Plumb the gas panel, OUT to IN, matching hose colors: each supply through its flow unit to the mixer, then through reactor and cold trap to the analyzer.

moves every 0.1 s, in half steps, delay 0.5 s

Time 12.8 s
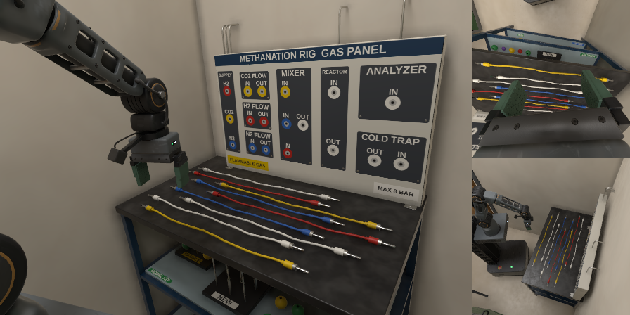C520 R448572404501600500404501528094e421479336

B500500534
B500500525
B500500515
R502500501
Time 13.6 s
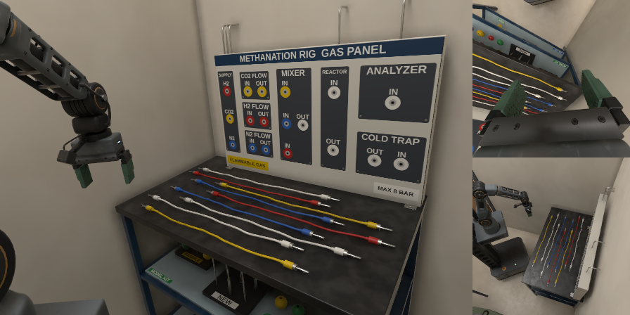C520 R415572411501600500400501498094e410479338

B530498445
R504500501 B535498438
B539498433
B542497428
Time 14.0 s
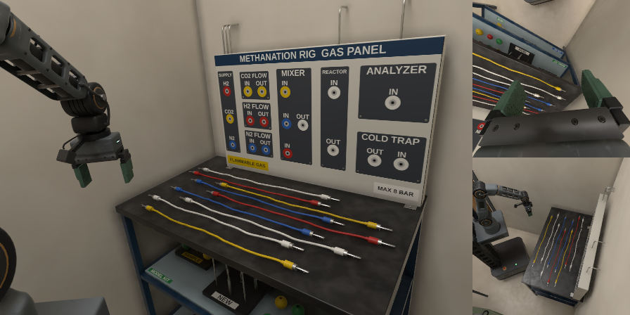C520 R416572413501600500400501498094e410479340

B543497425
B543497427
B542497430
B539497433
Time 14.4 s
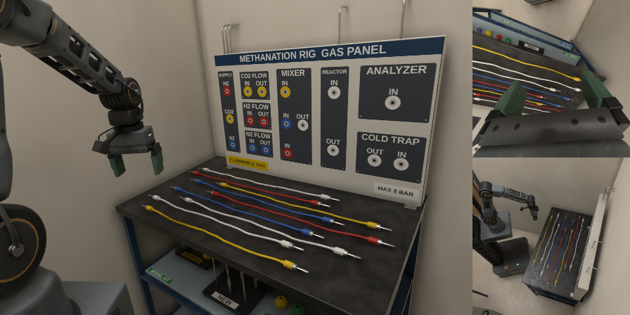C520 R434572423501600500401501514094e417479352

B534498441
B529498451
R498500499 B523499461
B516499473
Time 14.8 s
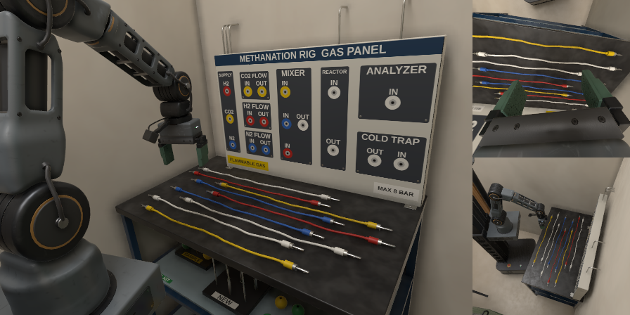C520 R463572433501600500407501536094e430479367

B509499485
R497498499
hold
R498500501
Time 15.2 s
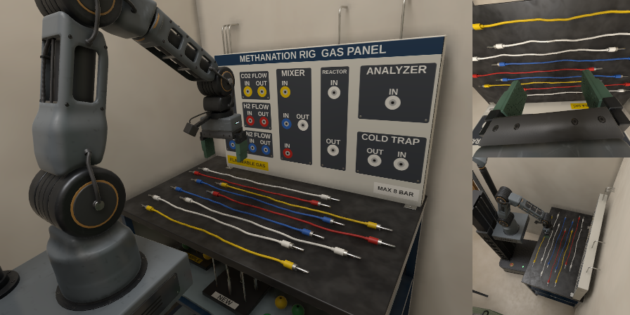C520 R487572436501600499415501553094e443479378

hold
hold
hold
B500500500 E493500
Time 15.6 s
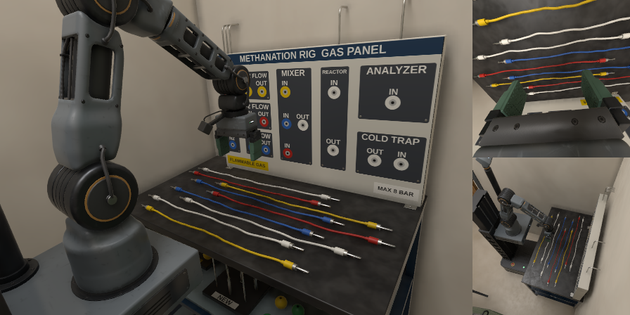C520 R495572436501600499418501558094e447479381

E470500
E439500
E413500
E405500
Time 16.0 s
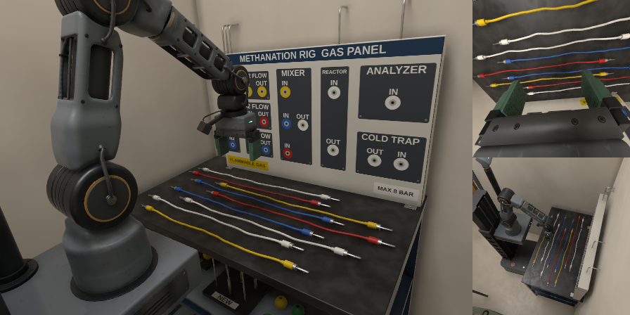C520 R494572436501600499418501558094e447479381

E418500
E448500
hold
hold
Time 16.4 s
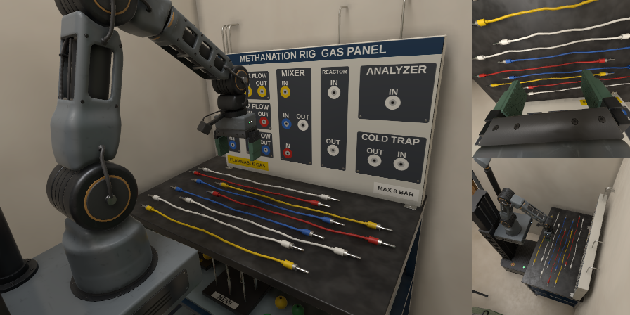C520 R494572436501600499418501558094e447479381

hold
hold
hold
hold
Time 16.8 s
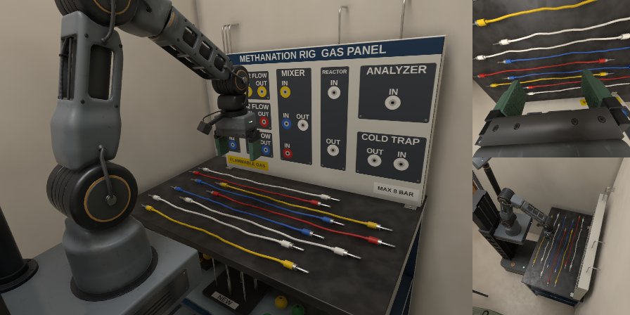C520 R494572436501600499418501558094e447479381

R495506509499506504460
R489514519501512508460
R481520531499518513460
R476524537498524517500
R473528543499526520460
R473528546500528521460
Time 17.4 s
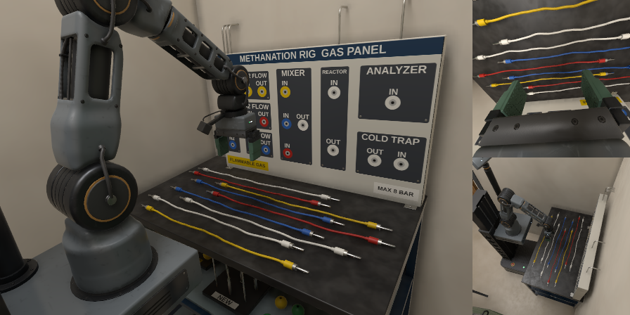C520 R494572436501600499418501558094e447479381

R472528547500530521460
R472528547500530521463
R472528547500530521500
R473528546500528521500
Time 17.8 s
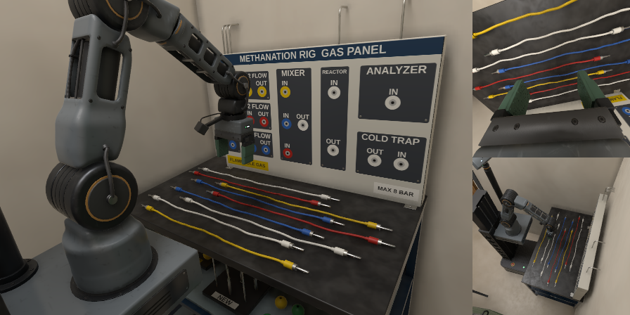C520 R490576443491600499427494568077e450481386

R473528546500528521500
R475528547500530521500
R476526546500530521500
R476524543500530521500
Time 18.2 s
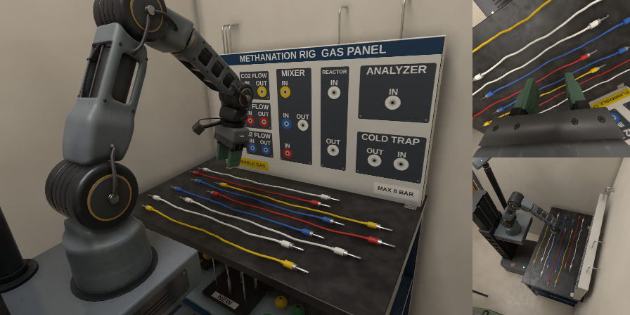C520 R484583453476597502446485583041e455486395

R477524544500528521500
R479524543500528521500
R480522544500530521500
R482520542499530523500
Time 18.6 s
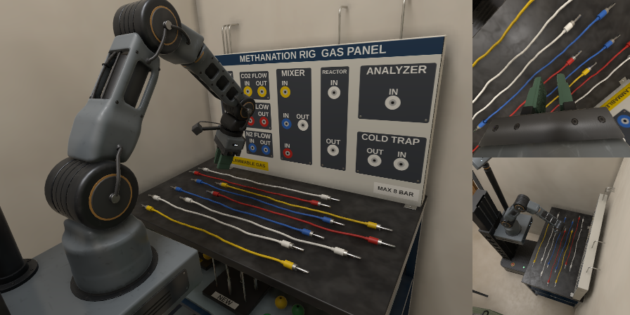C520 R478589463462592508469479593022e459492403

R483520541499528523500
R483520541499528523500
R483516541497528521500
R484514539497528521500
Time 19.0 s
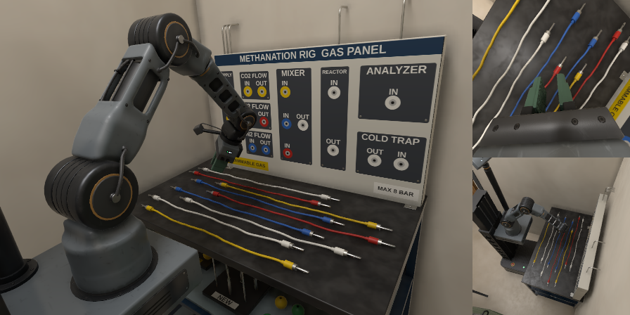C520 R473595473450585518494476597022e463498409

R484516539499528523500
R486516541499528523500
R487514539499528523500
R488512538499528523500
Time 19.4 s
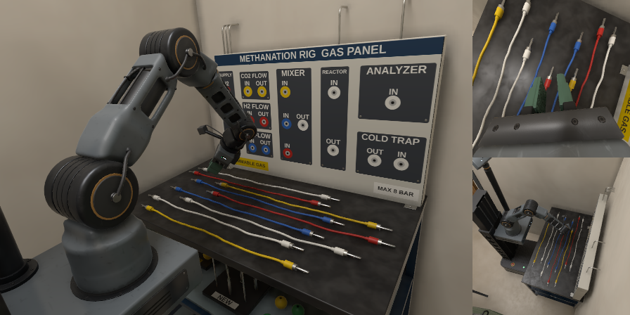C520 R469599482441576529520479596022e465504415

R492510536499526523500
R494510532499522520500
R495508524498516514500
R497504516499512510500
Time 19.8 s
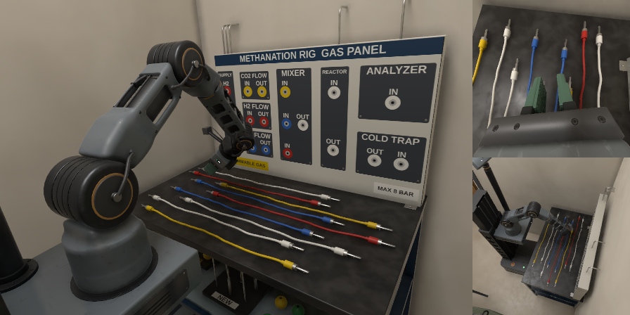C520 R465603492437566540543487589022e466510419

R501502508
R500502503
hold
hold
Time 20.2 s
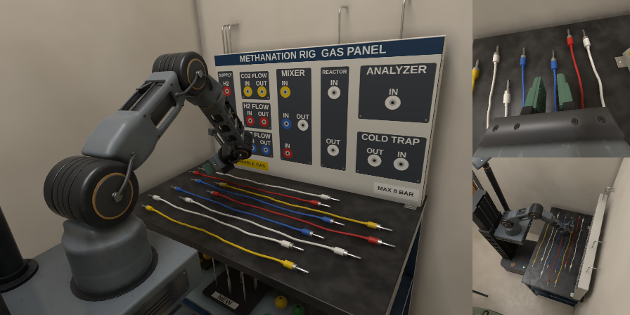C520 R463605499435556552561497579022e467515423

R484514510
R466528521
R459534525500498500500
R459532525
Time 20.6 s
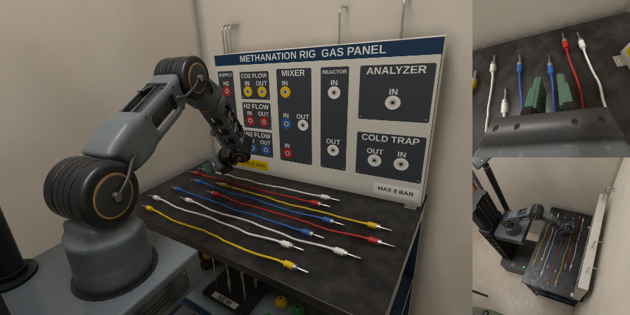C520 R463606502436553555565500576022e467517424

R463534524502498501500
R469534523
R480526517
R489518509
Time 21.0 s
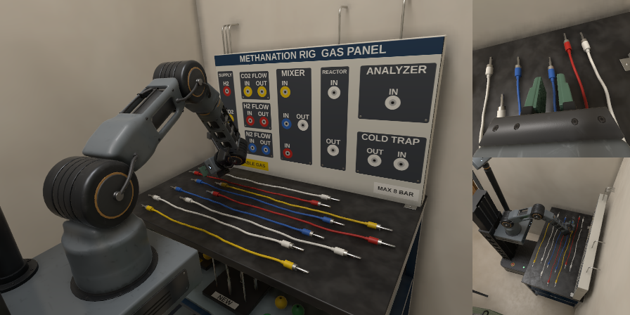C520 R458610505436553555565500576022e465519426

hold
hold
hold
hold
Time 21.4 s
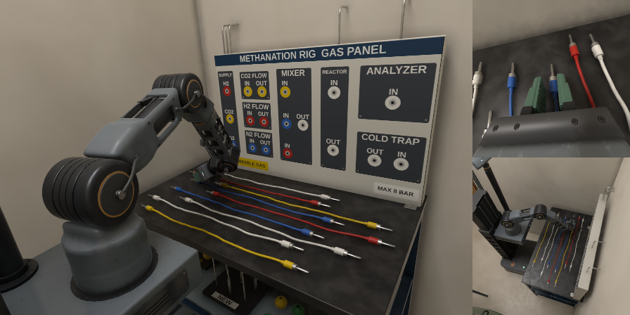C520 R450618510434553554564500577022e462526431

R500502500
R500506500
R500510500
R500510500
R500508500
R500500500
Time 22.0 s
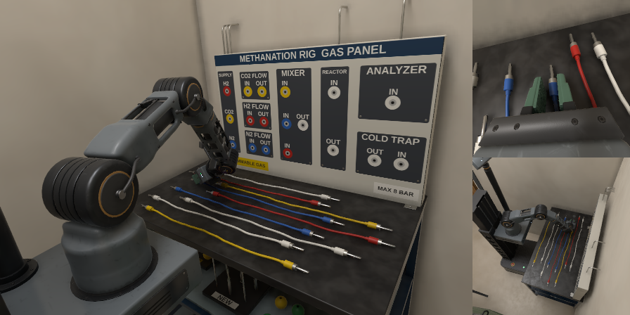C520 R450619511435553554564500577022e461528432

hold
hold
hold
hold
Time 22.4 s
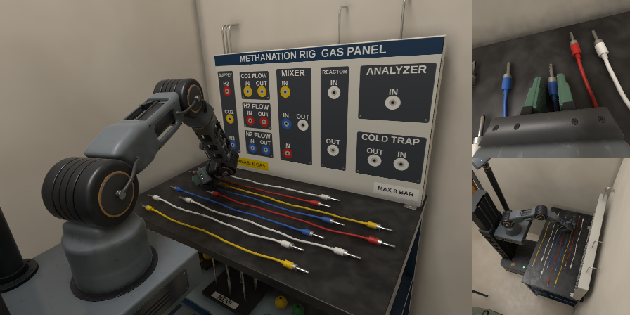C520 R449621511434552554564500577022e462530433

hold
R500500500500500500478
hold
hold
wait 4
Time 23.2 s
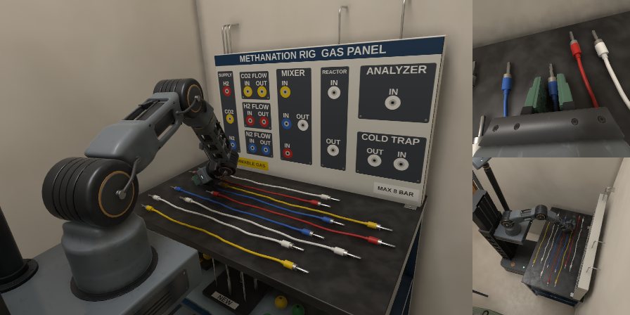C520 R449620511435553554564500577022e462529433

hold
R500480503498500499500
R498460509497504497500
R492446527498512493500
R488440548496520489500
R487438560496526486500
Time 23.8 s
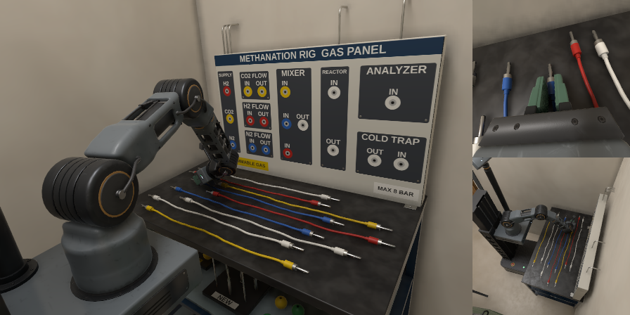C520 R449621511434553554564500577014e462529433

R487440560498532487500
R488448553498534490500
R490456545498534490500
R492464533495534490500
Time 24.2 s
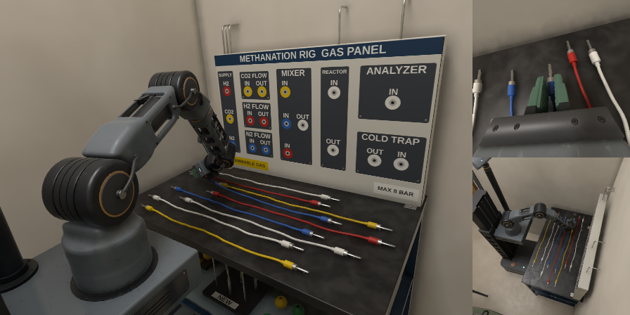C520 R449613514438555556567499574014e459524431

R493472523495534490500
R497480516497536492500
R499486507497536492500
R503490500497534492500
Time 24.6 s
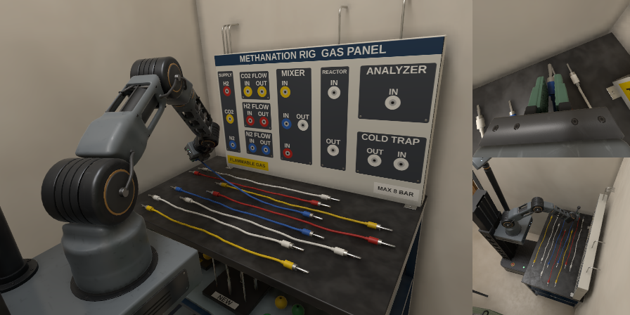C520 R446601526458562567582494557014e451516430

R508494497497534492500
R515500495498534490500
R519508490498534490500
R526512488501534490500
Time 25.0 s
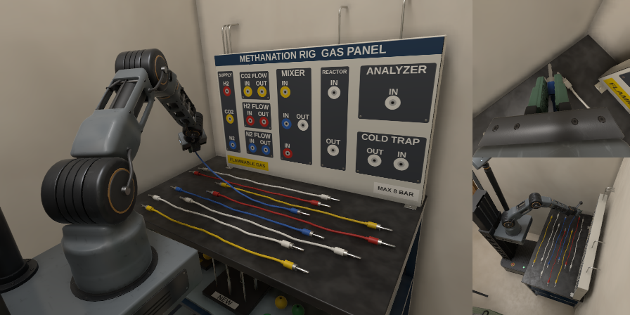C520 R445594532481566573593489534014e444511428

R533512486501534490500
R539510486502534489500
R542510486502534489500
R540508487505534488500
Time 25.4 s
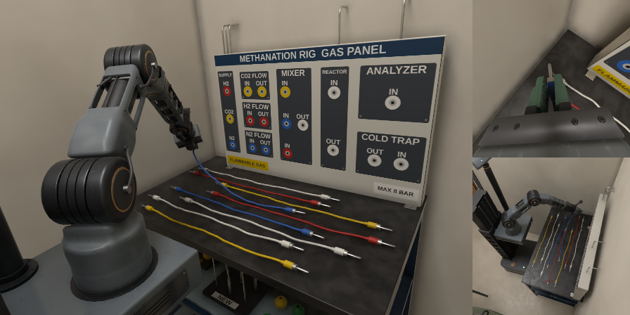C520 R447593532505568573598483509014e438508427

R542504489508534488500
R543500490509532487500
R545498491509532487500
R544498496511528488500
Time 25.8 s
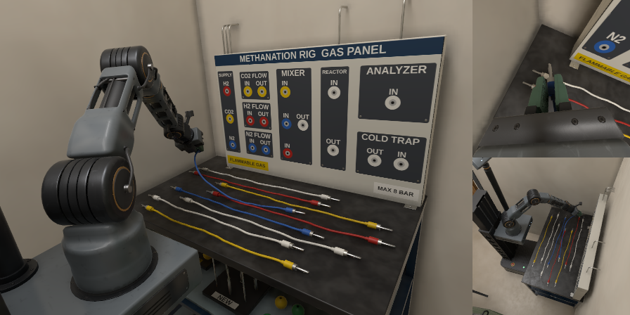C520 R454595529529566569595475483014e436509428

R540496503509524489500
R535496512507516492500
R528498517504508495500
R516500512
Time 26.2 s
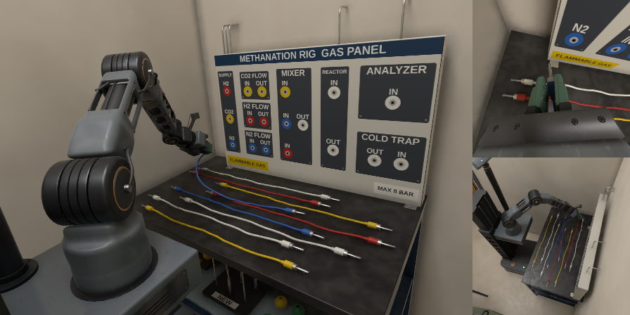C520 R463596527552558562585469458014e435512430

hold
hold
hold
R511502512
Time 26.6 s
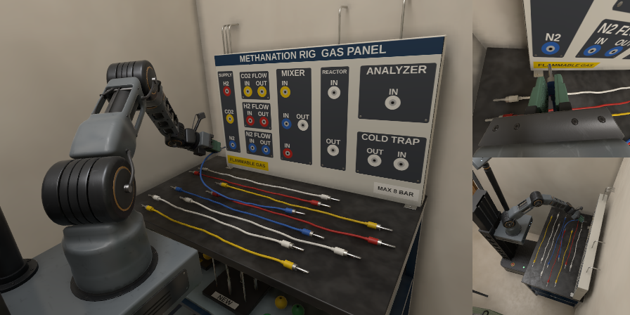C520 R472595528567550555574466442014e436518433

R522504527
R523506528
R518502521
R517498520
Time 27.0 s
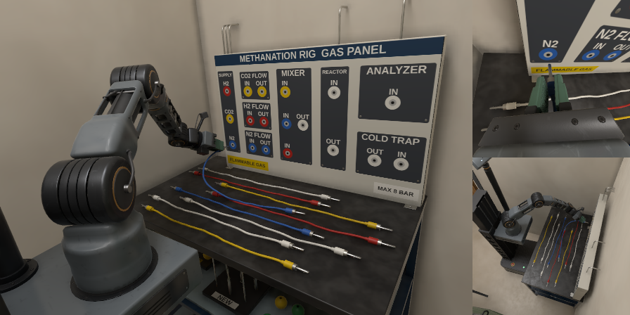C520 R474595529568549555573465441014e437519434

R520498526
R522500530
R523500531
R522498530
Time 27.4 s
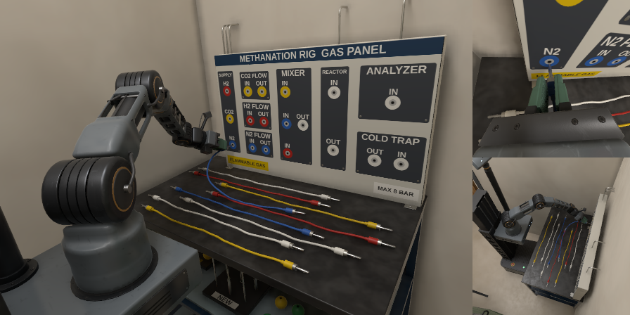C520 R478596533568549555573465441014e439524436

R517498526
hold
hold
R503498508
